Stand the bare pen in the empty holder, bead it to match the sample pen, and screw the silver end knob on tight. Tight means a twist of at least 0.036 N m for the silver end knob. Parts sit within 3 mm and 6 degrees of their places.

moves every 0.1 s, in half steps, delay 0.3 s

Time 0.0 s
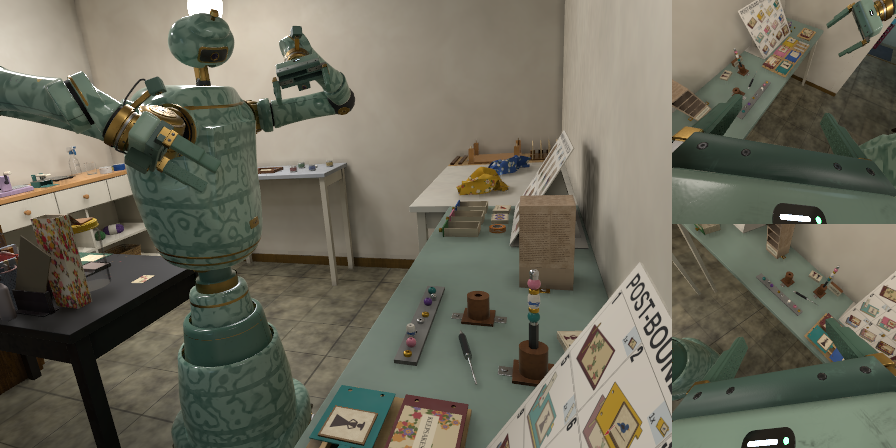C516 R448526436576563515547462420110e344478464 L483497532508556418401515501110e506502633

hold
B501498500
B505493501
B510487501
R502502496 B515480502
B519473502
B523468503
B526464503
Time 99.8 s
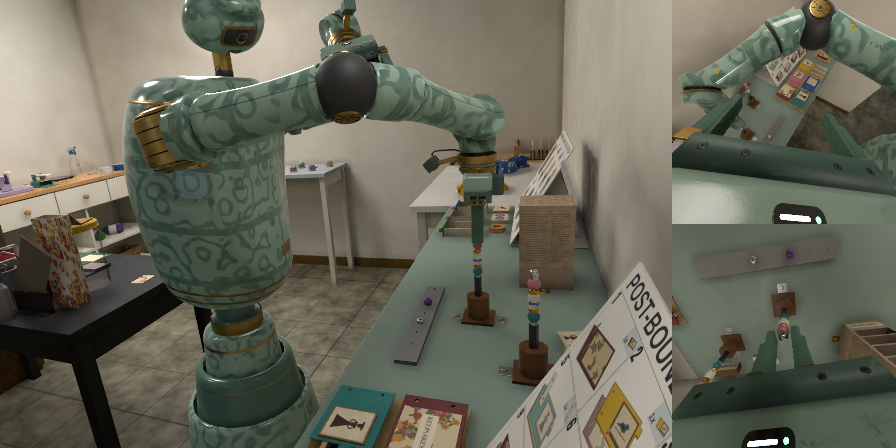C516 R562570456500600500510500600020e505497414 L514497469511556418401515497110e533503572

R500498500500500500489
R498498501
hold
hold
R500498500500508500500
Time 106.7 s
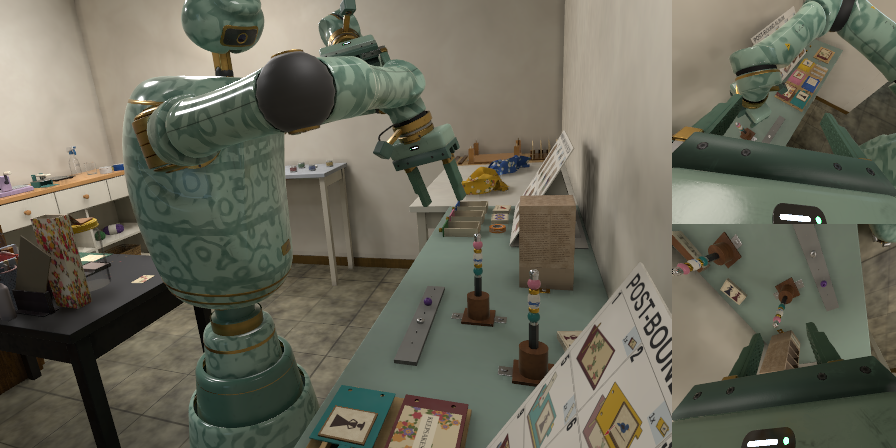C516 R547550454534594504426524563060e490497390 L514497469511556418401515497110e533502572

done
